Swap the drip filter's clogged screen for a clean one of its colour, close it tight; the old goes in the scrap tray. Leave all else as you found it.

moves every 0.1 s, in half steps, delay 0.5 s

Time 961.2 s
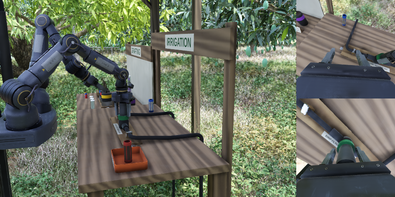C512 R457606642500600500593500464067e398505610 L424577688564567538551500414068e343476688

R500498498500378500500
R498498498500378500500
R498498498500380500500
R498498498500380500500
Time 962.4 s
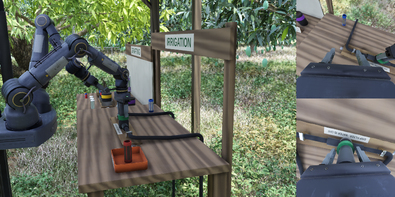C512 R457605641500600500438500578067e412506591 L424577688564567538551500414068e343476688

R498498500500380500500
R498498498500378500500
R500498498500380500500
R500498498500378500500
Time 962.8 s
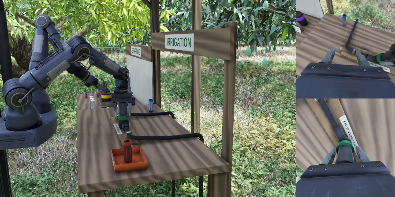C512 R457605641500600500400500502067e416509585 L424577688564567538551500414068e343476688

R498498500502376500500
R498498498502376500500
R498498498500380500500
R498500498500380500500e517526484
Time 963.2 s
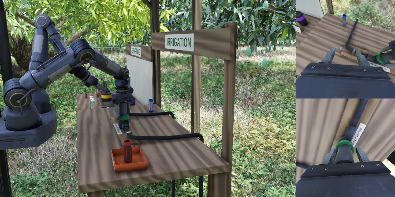C512 R457605641500600500434500425067e420513581 L424577688564567538551500414068e343476688

R498498500500386500460
R500498498500424500460
R500498498500464498460
hold
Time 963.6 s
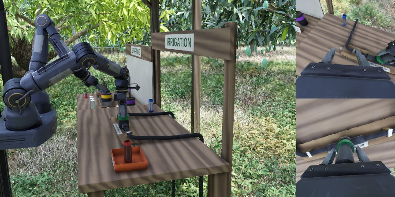C512 R457605641500600500517500401067e423517577 L424577688564567538551500414068e343476688

R498498498500498500460
R498498500500500500490
R498498500500500500490
R498498500502500500490
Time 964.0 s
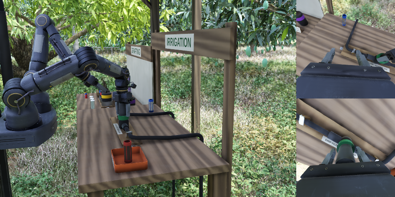C512 R457605641500600500579500439067e426521574 L424577688564567538551500414068e344476687

hold
hold
hold
hold
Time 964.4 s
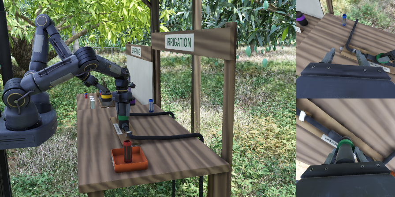C512 R457605641500600500582500443057e426521574 L424577688564567538551500414068e344476687

hold
R498498500500548500500
R498500500500594500500
R498500498500616500500
R498500498500616500500
R498500498502618500500e491486511
R500500498502618500500
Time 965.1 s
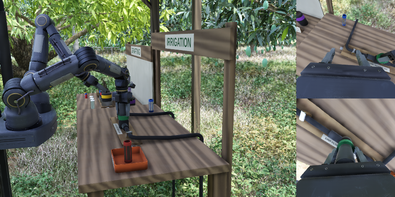C512 R457605641500600500582500443057e426521574 L424577688564567538551500414068e344476687

R500500496500616500500
R500500496500618500500
R500500496500618500500
R497500494500618500500
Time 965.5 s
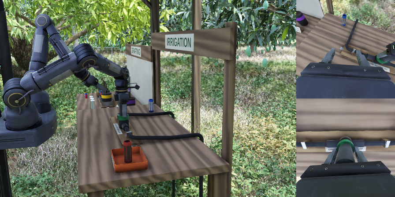C512 R457605642500600500522500402057e423517577 L424577688564567538551500414068e344476687

R497500494500618500500
R497500492498616500500
R497500492498620500500
R495500492498620500500
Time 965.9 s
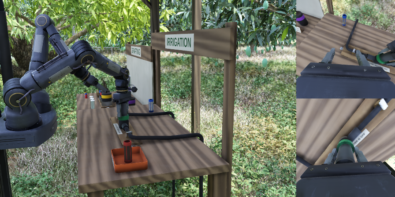C512 R457605642500600500441500419057e421514580 L424577688564567538551500414068e344476687

R495500492498616500500
R493500493498618502500
R493500493498618502500
R493500493498620502500
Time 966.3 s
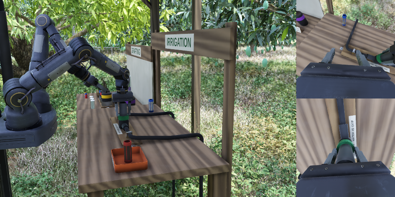C512 R458605642500600501401500489057e417510584 L424577688564567538551500414068e344476688

R491500493498618504500
R491500495500618504500
R491500495500618502500
R491500495500616502500
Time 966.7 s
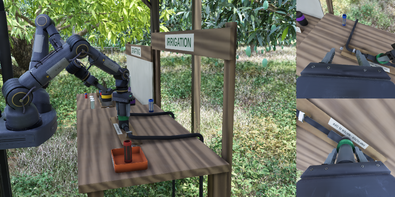C512 R458605642501600501426500567057e413507590 L424577688564567538551500414068e344476687

R492500497500616502500e484500524
R492500497500616502500
R492500497500616502500
R492500499500610502500
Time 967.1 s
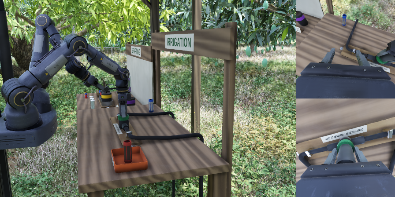C512 R458605642501600500502500600057e409505596 L424577688564567538551500414068e344476687

R494500499500586502500
R494500499500556502500
R494500499500542502500
R494500499500538502500
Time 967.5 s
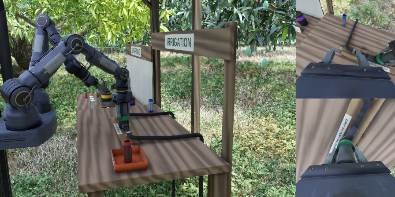C512 R458606641501600500576499565057e404504601 L424577688564567538551500414068e343476687

R496500498500538502500
R496500498500538502500
R496500498500540502500
R498498498500492500500
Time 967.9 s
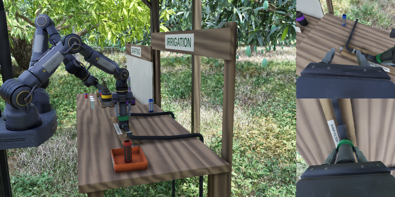C512 R458606641501600500600499508057e401504606 L424577688564567538551500414068e343476687

hold
hold
hold
hold
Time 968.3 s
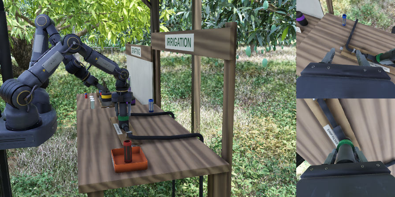C512 R458606641500600500598500482058e400505608 L424577688564567538551500414068e344476687

R498498498500506500500
R498498498500514500500
R498498498500518500500
R498498498500516500500
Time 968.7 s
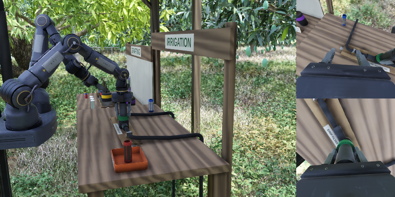C512 R458606641500600500599500485057e400505608 L424577688564567538551500414068e344476687

hold
hold
R498498498500504498520
hold
hold
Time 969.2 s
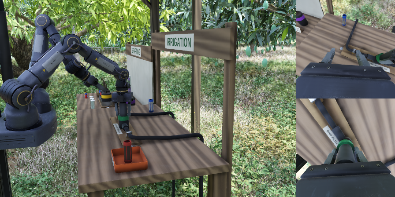C512 R458606641500600500598500478057e399505609 L424577688564567538551500414068e344476688

hold
R498498498500502500500
hold
R500498498
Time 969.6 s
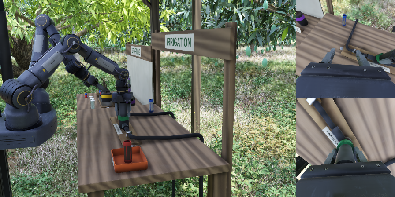C512 R458606642500600500597500475057e399505609 L424577688564567538551500414068e344476687

R500486498
R500470496
R498442498
R496420498
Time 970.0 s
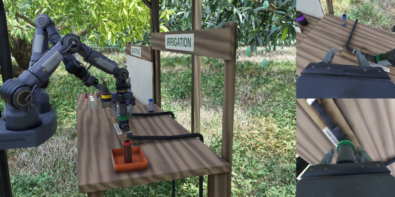C512 R457606642501600500597499474077e399505609 L424577688564567538551500414068e344476687

R496406496502498498500
R497402488504498496500
R496420478507494491500
R497440466511492485500
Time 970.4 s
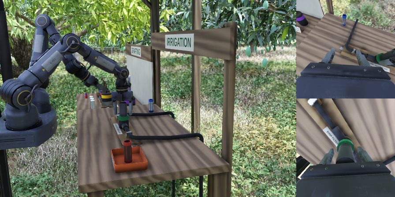C512 R458603641500600500596500474077e398504608 L424577688564567538551500414068e344476687

R498462454514488479500
R497478446517484472500
R496486442517482470500
R494486440517484468500
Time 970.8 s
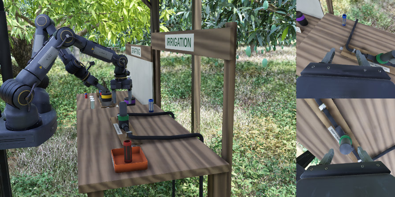C512 R457585641502600501597498474077e393496604 L424577688564567538551500414068e344476687

R494486442515484468500
R494486442515484468500
R497486446513486471500
R497488452512488475500
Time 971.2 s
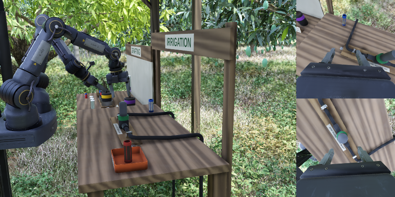C512 R457576632516598512597486482077e385484591 L424577688564567538551500414068e344476687

R497490466508492481500
R498492478505496487500
R497496490501498494500
R498498496
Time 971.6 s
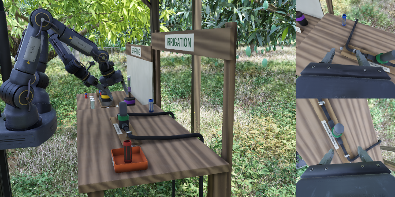C512 R456573620535590526594466491077e378477574 L424577688564567538551500414068e344476687

hold
hold
hold
hold
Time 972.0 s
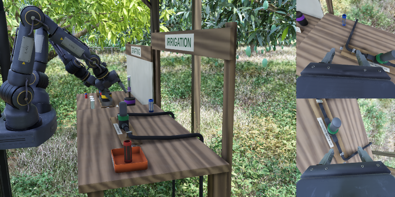C512 R456571613546582534588453494077e375475563 L424577688564567538551500414068e344476687

hold
hold
hold
hold
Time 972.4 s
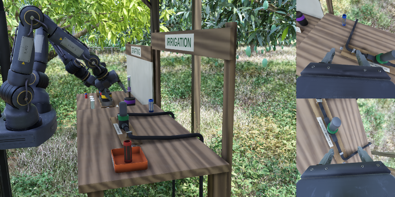C512 R456571612547582534588452494077e375475562 L424577688564567538551500414068e344476687

hold
hold
hold
hold
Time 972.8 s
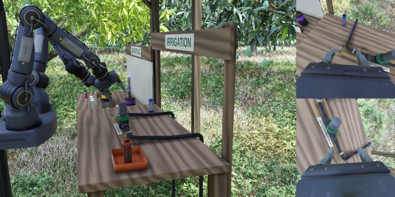C512 R456571612547582534588452494077e375475562 L424577688564567538551500414068e344476687

done
